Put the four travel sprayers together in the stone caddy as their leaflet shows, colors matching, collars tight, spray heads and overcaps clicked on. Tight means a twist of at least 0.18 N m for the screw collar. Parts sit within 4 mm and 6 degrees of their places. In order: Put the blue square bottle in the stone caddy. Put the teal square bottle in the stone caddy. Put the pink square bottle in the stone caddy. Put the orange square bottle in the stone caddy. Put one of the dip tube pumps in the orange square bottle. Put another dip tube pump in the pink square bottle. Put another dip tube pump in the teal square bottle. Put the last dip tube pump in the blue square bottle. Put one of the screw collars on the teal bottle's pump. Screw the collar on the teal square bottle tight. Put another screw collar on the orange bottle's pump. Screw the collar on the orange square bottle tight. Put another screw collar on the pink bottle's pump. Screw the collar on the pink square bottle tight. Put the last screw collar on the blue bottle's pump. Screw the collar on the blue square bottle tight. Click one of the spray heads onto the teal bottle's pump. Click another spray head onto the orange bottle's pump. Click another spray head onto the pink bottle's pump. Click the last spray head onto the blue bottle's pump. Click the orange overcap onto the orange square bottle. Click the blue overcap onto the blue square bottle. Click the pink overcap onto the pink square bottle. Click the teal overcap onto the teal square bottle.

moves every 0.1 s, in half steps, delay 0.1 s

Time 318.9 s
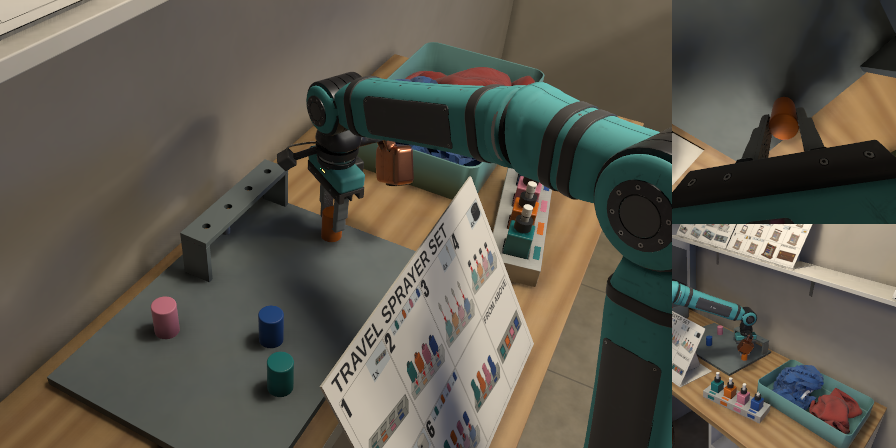C539 R508694488500600500452500588034

hold
hold
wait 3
R501472498
R497444498500500500505
R479416497501492498500
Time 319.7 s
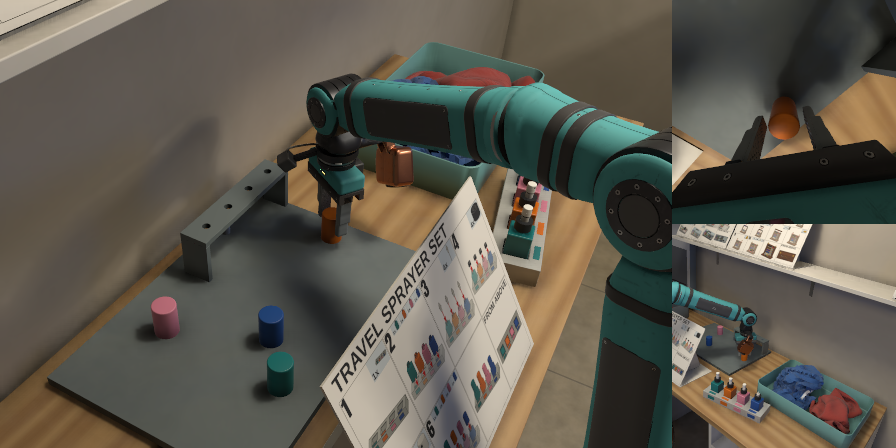C539 R508694488500600500452500588051

R455408495502482497540
R418424495505466496540
R387450493505454496540
R367474494506444494536
R361488495505442494500
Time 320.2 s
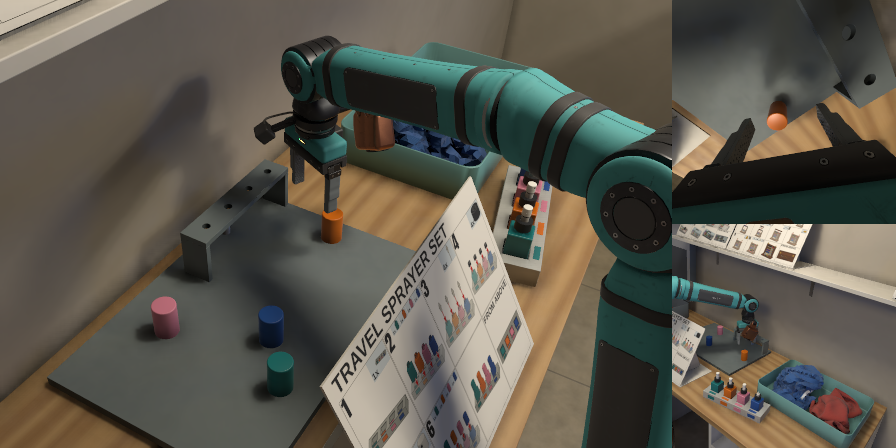C539 R497678487502600502439500579092

R368492495505446494500
R381494495506456497500
R404494494504468499500
R429494495503478500500
R459494496
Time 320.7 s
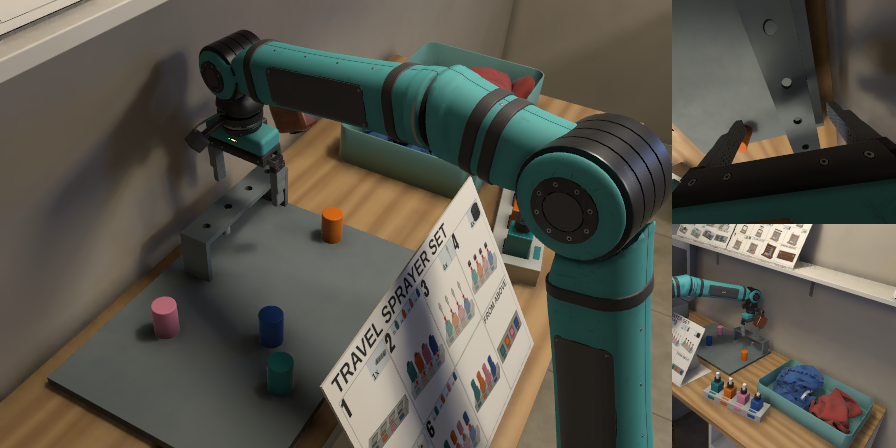C539 R470677486505600507415501552110

R482498497
hold
hold
hold
R508524498498500497500
R513550495497500490500
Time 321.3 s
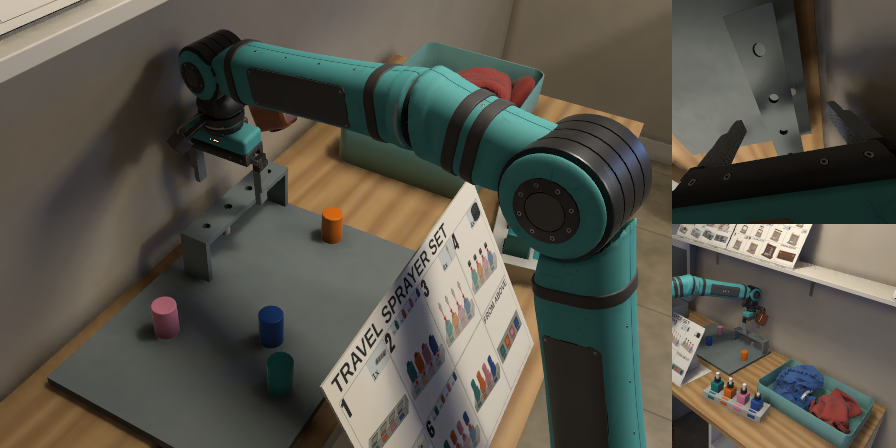C539 R465676486504600507412500548110

R518570491493500485500
R520574490492500484500
R520566490491500485500
R517558490491500485500
R515544491492500486500
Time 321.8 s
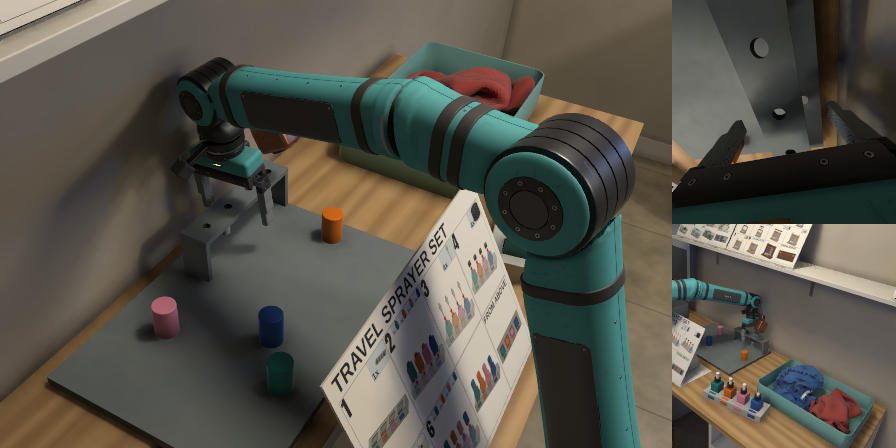C539 R468689485513599503413510548110

R512534493495500489500
R510522494498500492500
R509512495497500495500
R510504494497500495500
R512498493496500493500
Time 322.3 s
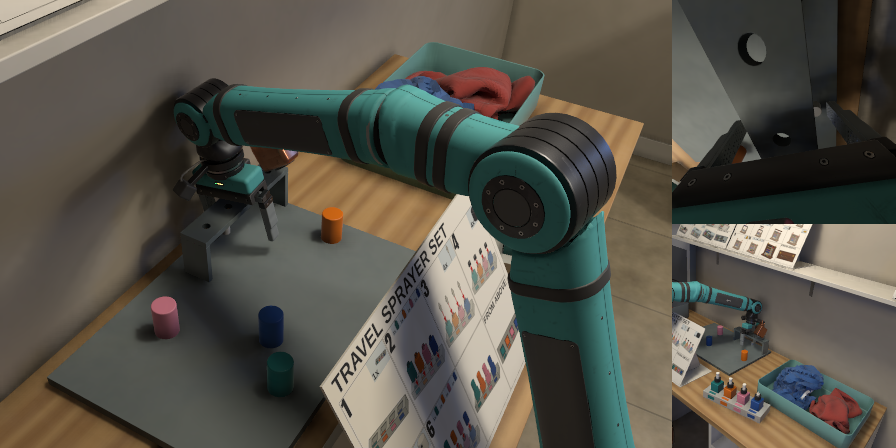C539 R470697483520598499414518547110

R515494491493500493500
R519492489492502491500
R520492488490502492500
R521492488490502492500
R519490489489502493500
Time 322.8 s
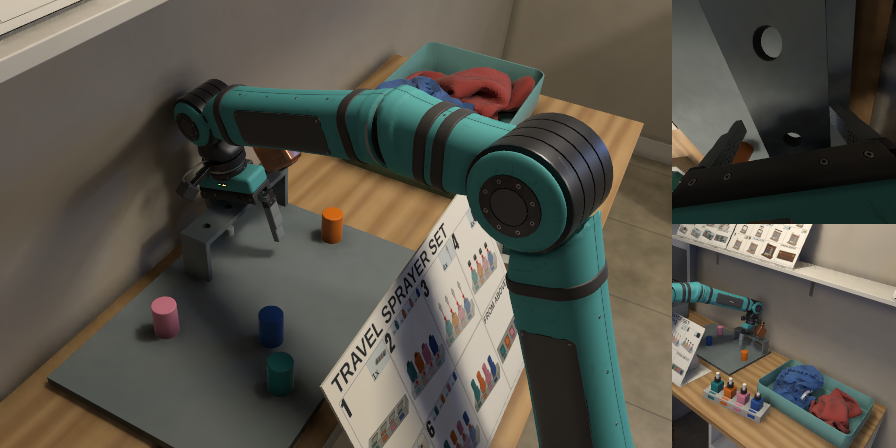C539 R474696482526596494415525547110

R520492490487502494500
R518492491487502494500
R515494494490502494500
R509494495494502497500
hold
